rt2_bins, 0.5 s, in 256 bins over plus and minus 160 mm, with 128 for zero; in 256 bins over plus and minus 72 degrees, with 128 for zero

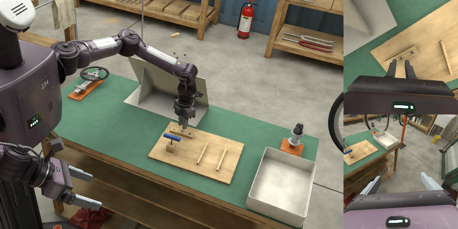R 452 -210 1260, 66 45 -59, 67 -72 20, 110. L 449 561 909, 0 0 -100, 82 -58 0, 23. Base. Camera 823 -723 1992, -25 75 -61, 93 37 7

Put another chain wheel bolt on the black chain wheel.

0 128 128 128 128 128 128 0 128 128 123 128 129 133 202 128 128 128
